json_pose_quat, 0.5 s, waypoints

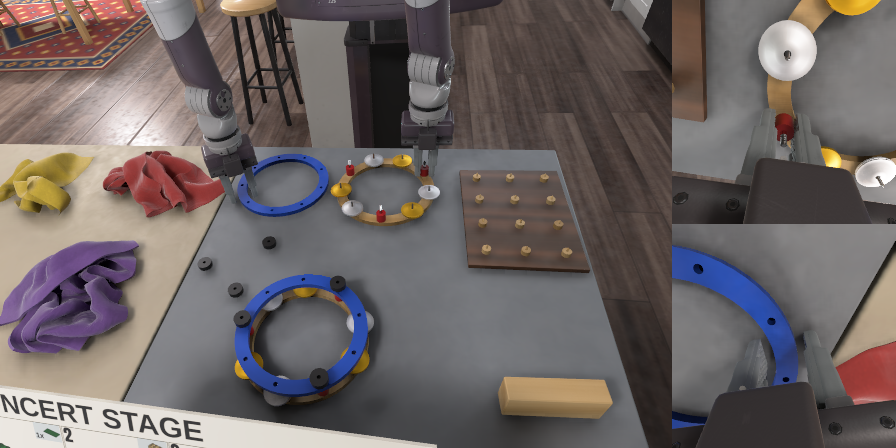R 338 -297 14, 0 0 -100, 48 -88 0, 36. L 268 82 28, 0 0 -100, 1 -100 0, 17. Base. Camera 976 57 592, -68 -17 -71, -14 98 -10
{"right": {"position": [0.338, -0.297, 0.014], "rotation": [0.002, -0.969, -0.246, 0.000], "gripper": 0.036}, "left": {"position": [0.268, 0.082, 0.028], "rotation": [0.001, 1.000, 0.006, -0.002], "gripper": 0.017}, "base": [0.000, 0.000, 0.000]}

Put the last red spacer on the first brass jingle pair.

{"right": {"position": [0.338, -0.298, 0.012], "rotation": [0.001, -0.969, -0.246, -0.001], "gripper": 0.012}, "left": {"position": [0.268, 0.082, 0.026], "rotation": [0.002, 1.000, 0.006, 0.000], "gripper": 0.028}}
